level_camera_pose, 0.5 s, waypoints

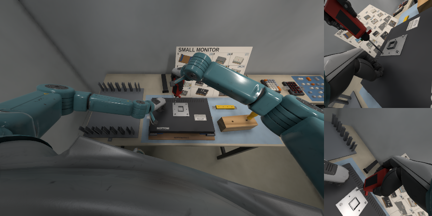R 74 438 409, 1 100 1, -28 -1 96, 35, tips 2 20 123, 22 66 124, 6 73 125. L 0 596 363, 13 98 16, -61 21 -76, 0, tips 14 -42 123, 22 -51 126, 4 -50 125. Base. Head 16 58. Camera 663, 0 85 53, 100 0 0
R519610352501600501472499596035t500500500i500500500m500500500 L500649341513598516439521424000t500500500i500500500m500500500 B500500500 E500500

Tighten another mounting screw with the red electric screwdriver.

R519609352501600500461500592021t525532492i499488496m499486496 L500651341513598516439521424000t501496500i499504498m500501499
